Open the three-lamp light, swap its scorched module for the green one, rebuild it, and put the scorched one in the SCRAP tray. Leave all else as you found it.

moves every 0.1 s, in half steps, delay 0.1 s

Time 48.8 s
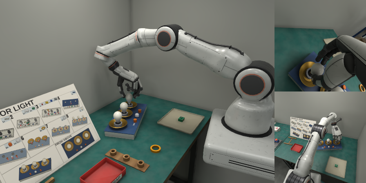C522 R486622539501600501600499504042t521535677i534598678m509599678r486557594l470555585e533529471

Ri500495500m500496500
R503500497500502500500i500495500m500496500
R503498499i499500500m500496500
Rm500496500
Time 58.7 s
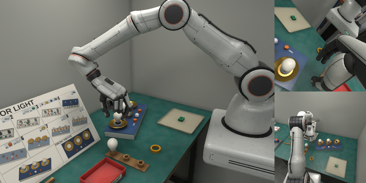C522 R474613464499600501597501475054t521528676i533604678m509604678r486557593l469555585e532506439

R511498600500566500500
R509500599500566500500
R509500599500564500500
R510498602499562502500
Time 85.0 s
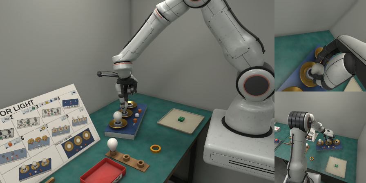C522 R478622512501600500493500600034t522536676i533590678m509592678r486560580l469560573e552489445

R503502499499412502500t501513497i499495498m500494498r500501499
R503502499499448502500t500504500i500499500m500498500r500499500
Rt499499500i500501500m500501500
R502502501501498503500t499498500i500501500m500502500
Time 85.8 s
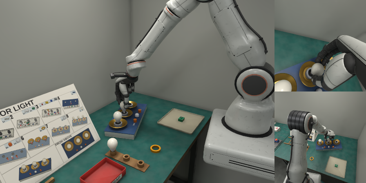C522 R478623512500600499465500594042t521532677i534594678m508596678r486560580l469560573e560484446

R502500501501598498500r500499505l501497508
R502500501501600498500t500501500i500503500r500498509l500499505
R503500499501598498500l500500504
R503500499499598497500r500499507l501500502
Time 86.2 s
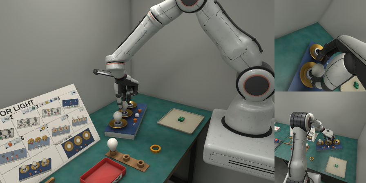C522 R478623513499600500539500592054t521528677i534603678m508603678r486557589l469557580e547492446

R503500499499598497500r500500503l501500502
R503500499499600497500r500500502l501500502
R504500500498600499500r500500501
R504500500497598501500l500499502
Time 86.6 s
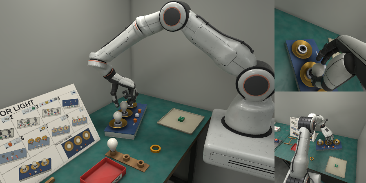C522 R479622512500600501591500541052t521529677i534603678m508603678r486557593l470557582e535508452

R504500502497598501500
R503500499497598501500
R503502499497600501500l501499501
R504500500497598501500
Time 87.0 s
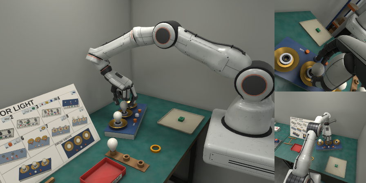C522 R479623512500600501595500468052t521529677i534603678m508603678r486557594l469556584e530525464

R504498500497598501500t500503500i500497500m501497500
R503496497497594501500t500505500i500495500m501495500
R503498497497588501500t500505500m500495500
R503496499498556504500t500504500i500495500m500495500
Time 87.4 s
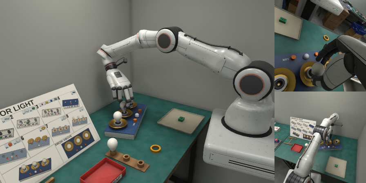C522 R480623512502600501550500413045t522533677i534599678m509599678r486557594l470555585e534532474

Rt500499500i500495500m500495500
R503496499498504504500i500495500m500495500
Ri500495500m500499500
Ri500495500
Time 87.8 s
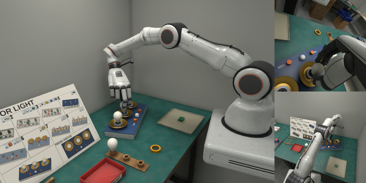C522 R480623512500600500534500406040t521533677i534593678m509594678r486557594l470555585e538528476

Rt500501500i499500500m500499500
R500498500500496500500t500508499i499498499m500495499r500500499l500500499
R502498501500464500500t501515497i499494498m500492497r500500496l501500496
R500500500502430501500t501519496i499491497m499490496
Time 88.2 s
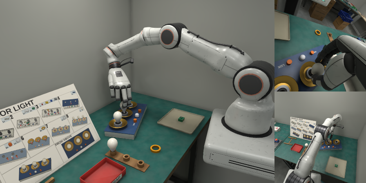C522 R480623512500600499538499408037t522535676i533593678m509594678r486557593l470555584e538528476

R500500500502412501500t501517496r500500496l501501496
R499500502503402499500t501517496i499490498m499489497r500500496l501501496
R497500501501400498500r500500496
R498500499501402498500r500501496l500501497
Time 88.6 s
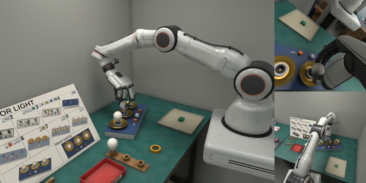C522 R480623513499600499588501452035t522537676i534592678m508593678r486557587l470556578e532530470

R500500500503400499500m500489496r500501496l500501497
R498500499504400500500
R498500499503402499500r499501496l500501497
R498500499503402499500
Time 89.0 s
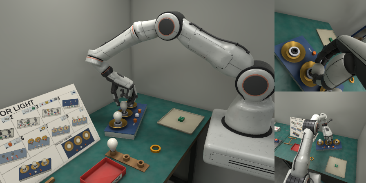C522 R479622513500600499597501525034t522536676i534591678m509593678r486557583l470557575e532516458

R500500500502400501500
R501500498502402501500t502518496r500502499l500501499
R501502498502404501500
R501502498502402501500
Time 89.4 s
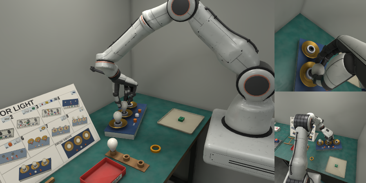C522 R478622513500600499554500584034t521536676i534590678m509592678r486559580l469559573e541499448

R501502498502402501500i499493498m500491497r499502499
R503502497502404501500
R503502497501402503500
R503502497499404502500
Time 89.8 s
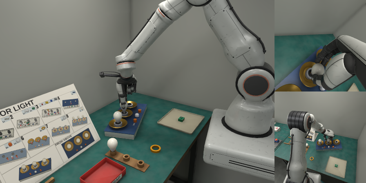C522 R478622512501600500482500598035t521535676i534590678m509592678r485561580l469559573e554487445

R505500498499432502500
R504496500499474502500
R504494502
R502490501
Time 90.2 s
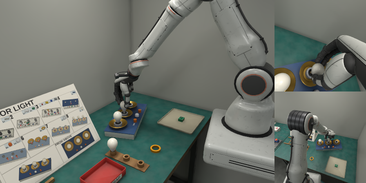C522 R478622511501600500444501583035t522536676i534591678m509592678r485561580l469559572e562483447

hold
hold
R502498501
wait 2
R503488499
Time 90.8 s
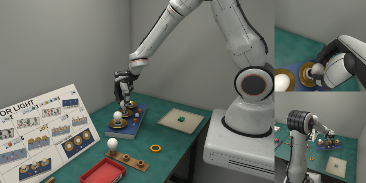C522 R478621512500600500445500583035t522536676i534591678m509592678r485561580l469559572e562483447

R503476497
R509466482500508500500
R521464461500520500500
R532476433500532500500
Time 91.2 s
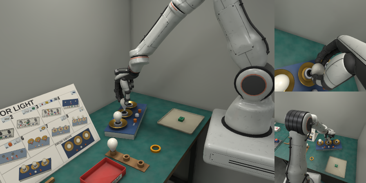C522 R479617510500600500447500585035t522536676i534591678m509592678r485561580l469559572e565481444

R543494412500544500500
R547506402500552500500
R547510396499558497500
R542512394499562497500
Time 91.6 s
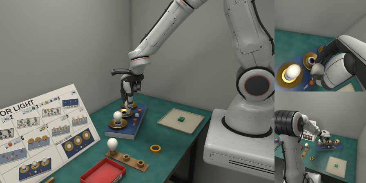C522 R487614493499600500475499597035t522536676i534591678m509592678r485561580l469559572e569477434

R534512393497566497500
R523512393497566497500
R513512391497566497500
R503512389494564498500
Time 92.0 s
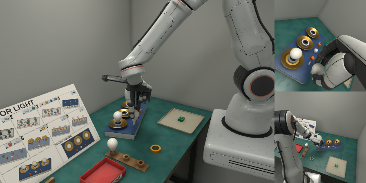C522 R494616470499600502524499597035t522536676i534591678m509592678r485561580l469559572e564478426

R492512388494562498500
R484512392494558498500
R480512397494552498500
R482508408496544498500
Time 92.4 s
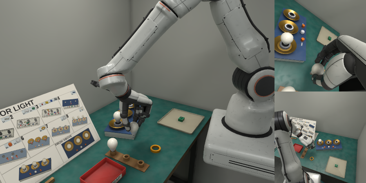C522 R493619446499600502566499575035t522536676i534591678m509592678r485561580l469559572e552485419

R485506422496534498500
R490506442496524500500
R493504458496516500500
R497502477497508501500
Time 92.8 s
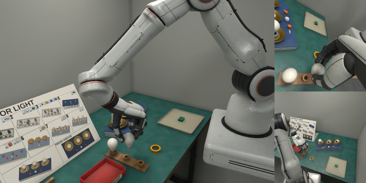C522 R489620428500600501584499555035t522536676i534591678m509592678r485561580l469559572e544491415

hold
R502500501497500501500
R502498501
R502498501
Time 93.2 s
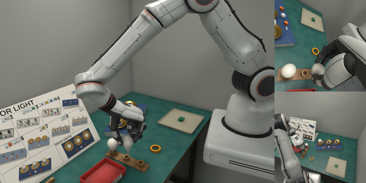C522 R488621425500600501586500552035t522536676i534591678m509592678r485561580l469559572e543492414

R500504506
R494514515
R492524518
R493528517
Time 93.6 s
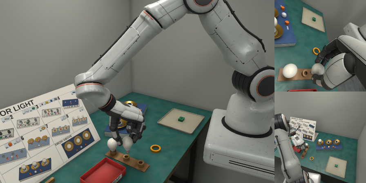C522 R487622427500600500586500552035t522536676i534591678m509592678r485561580l469559572e542493414

R496528509
R500528504
R504526502
R504520502
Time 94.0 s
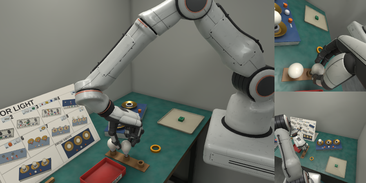C522 R486629429500600500586500552035t522536676i534591678m509592678r485561580l469559572e538497415

R504510502
R502502501
hold
hold
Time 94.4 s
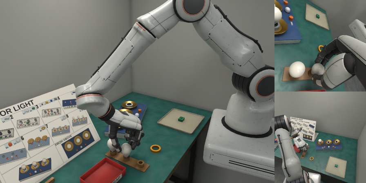C522 R486632429500600500586500552035t522536676i534591678m509592678r485561580l469559572e537498415

Rt501517496m500492497
Rt500508499i499497499m500496499
Rt500499500i500501500m500501500
Rt500499500i500501500
Rt500499500i500502500m500502500
Rt500498500i500502500m500502500
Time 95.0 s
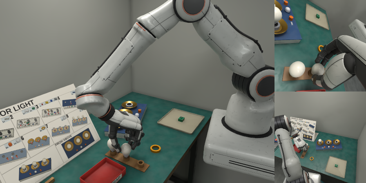C522 R486632429500600500586500552038t521534677i534592678m509594678r485561580l469559572e537498415

Rt500496500i500504500m500504500
Rt500492500i500511500m500510500r500499502l501497504
Rt500495500r500497509l501496505
Rt500499500m500505500r500498506l500499506
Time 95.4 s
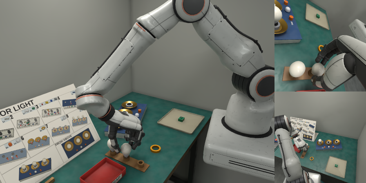C522 R486632429500600500586500552048t521529677i534598678m509599678r485560580l469558573e536498415

R503498503l501499504
Rr500500503
Rl501500502
R504498502r500500503l501500502
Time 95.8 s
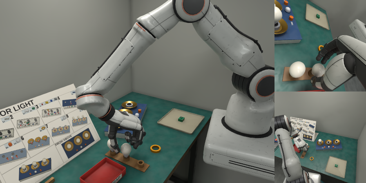C522 R486632429500600500586500552055t521528677i534604678m509604678r486558587l469556580e537498415

Rr500500503l501500502
Rr500500503l500500503
Rr500500503l500500503
R502494501r500499502
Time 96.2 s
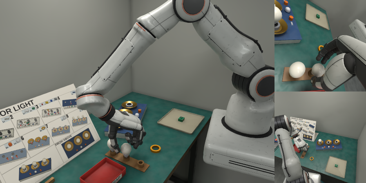C522 R486632429500600500586500552055t521528677i534604678m509604678r486558592l469556583e537498415

R502472501l501500501
R502448505500506500500
R496440526500524500500
R488448551500542500500
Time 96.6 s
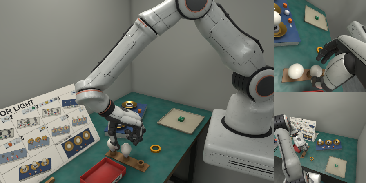C522 R486627429500600500587500550055t521528677i534604678m509604678r486557593l470555585e539495416

R482466569498554499500
R481482572498560499500
R481490572500562500500
R484490569500562500500
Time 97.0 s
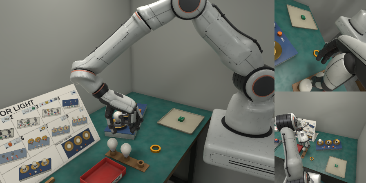C522 R482618442500600500599500515055t521528677i534604678m509604678r486557593l470555585e537497426

R485490567500562500500
R483490567502562501500
R483492567502562501500
R483492567499562502500
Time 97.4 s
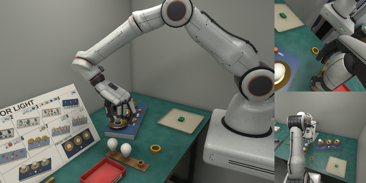C522 R478617457501600500594499467055t521528677i534604678m509604678r486557593l470555585e533504439

R482490569499560502500
R482488570501558503500
R483490567501550503500
R487492557499540502500
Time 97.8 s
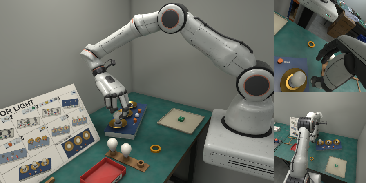C522 R474615472501600500569499428055t521528677i534604678m509604678r486557593l470555585e533510453

R490494546501528503500
R493494534501516503500
R496496516501508503500
hold
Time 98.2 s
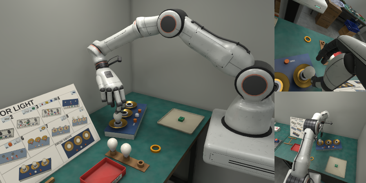C522 R471613483501600499550499414055t521528677i534604678m509604678r486557593l470555585e534515460

hold
hold
hold
hold
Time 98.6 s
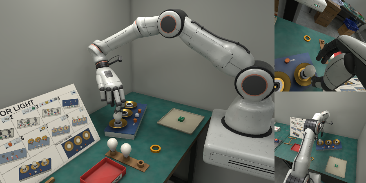C522 R471613483500600500549500413055t521528677i534604678m509604678r486557593l470555585e534515460

R502500496
hold
hold
hold
R509508504
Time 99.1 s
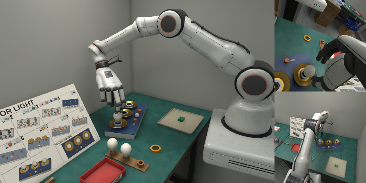C522 R471614483500600500549500413055t521528677i534604678m509604678r486557593l470555585e534514460

R516520509
R516528509
R510528506
R506528502
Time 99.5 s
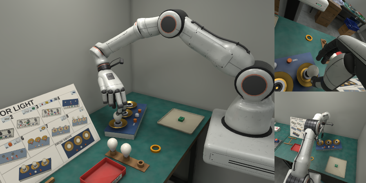C522 R473618484500600500549500413055t521528677i534604678m509604678r486557593l470555585e534515461

R504526502
R503522499
R503516499
hold
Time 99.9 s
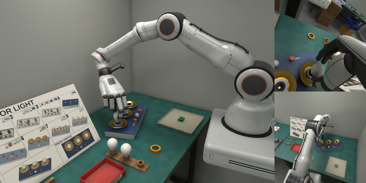C522 R474624485500600500549500413055t521528677i534604678m509604678r486557593l470555585e533517462

R502500501
hold
Rt500505500i500495500m500494500
hold
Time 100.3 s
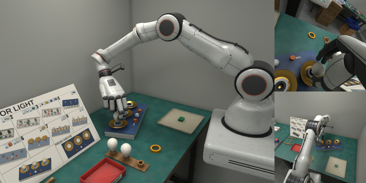C522 R474625485500600500549500413054t521529677i534604678m509604678r486557593l470555585e533518462

Rt500505500i500495500m500494500
Rt500504500i500495500m500494499
Rt500504500i500495500m500494500
Rt500504500i500495500m500494500
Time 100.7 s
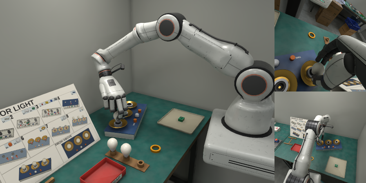C522 R474625485500600500549500413041t521534677i534597678m509596678r486557593l470555585e533518462

Rt500499500i500495500m500500499
Rt500501500i500499500m500498499
Rt500509498i499498499m500495498r500500499l500500499
Rt501515497i499495498m500492498r500500496l501500496
Rt501515497
Ri499494499m499492498r500500496l501501496
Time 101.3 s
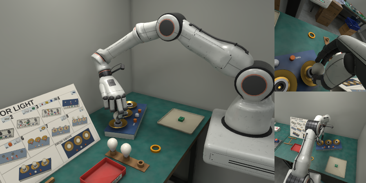C522 R474625485500600500549500413037t521536677i534594678m509594678r486557592l470555583e533518462

Rt501513497r500500496l501501496
Rr500501496
Rt501514496r500501496l500501497
R501498498500478500500t501517496i499493498m500491497r500501496l500501497
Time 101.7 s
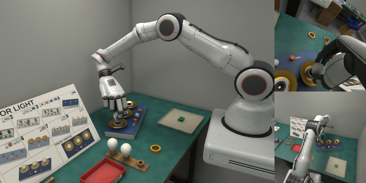C522 R474625485500600500549500413036t521536677i533593678m508594678r486557586l470557578e533518462

R500498500500438500500t502519496i499492498m500490497r500501496l500501497
R500500500502412501500t500517496i499493498m500491497r500501496l500501497
R501502503502402501500t498517496i499492498m500490497r499501497
R501502503503400499500t495517496m501491497r499502498l500501498
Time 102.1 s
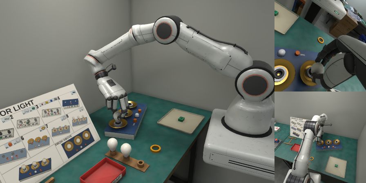C522 R473625485499600499579500439034t526538676i533593678m508593678r486558582l469558574e529520458

R500502504503400499500t495517496l500501499
R501502503503402499500r500502499
R499502502503400499500
R499502502503400499500
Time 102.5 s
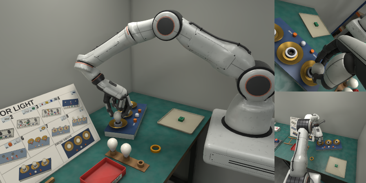C522 R473624485499600499598501518034t521538676i534592678m509594678r486560580l469559572e530511444

R499502502504400500500
R500502500504402502500
R500502500502402501500t503518495i499494498
R500502500502404501500
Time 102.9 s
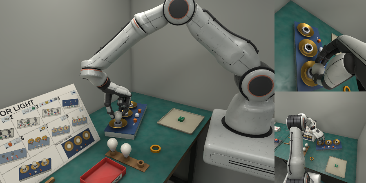C522 R472624485500600499565500576034t519537676i534591678m509594678r486561579l469559572e537500437

R502502501502402501500
R501502503501402503500
R499502502501402503500
R500500500501400503500
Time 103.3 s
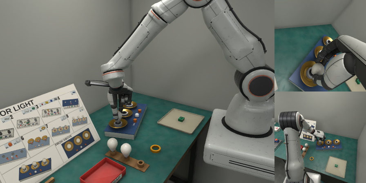C522 R472624485501600500497500600034t520536676i534590677m509592678r486561579l469559572e550487434

R500500500501402503500
R503502499499424502500t501510498i500498500m500496499
R503502499499466502500t499500500i500501500m500501500
Rt499499500m500501500
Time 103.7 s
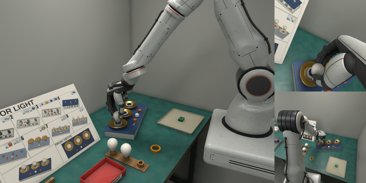C522 R472624484501600500434500575034t521535676i534590677m509592678r486561579l469559572e561481437

R502502501499500502500t499498500i500501500m500502500
R501502503499522502500t499499500i500502500m500502500
R501500503499562502500t500498500i500503500m500503500
R499498502500590500500t500495500i500510500m500509500r500500504l501497503
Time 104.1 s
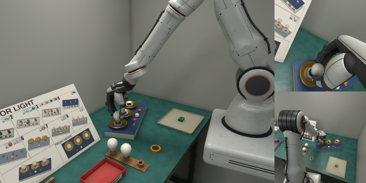C522 R472624484500600500437500577040t520532677i534592677m509594678r486561579l469559572e560482437

R500498500500600500500t502495500i500509501r500498505l501497505
R503502497501598498500t502497500r500497510l501498508
R505502498499600497500t501501500i500502501l501499506
R503500499499600497500t500503500i500501500r500500505l500500503
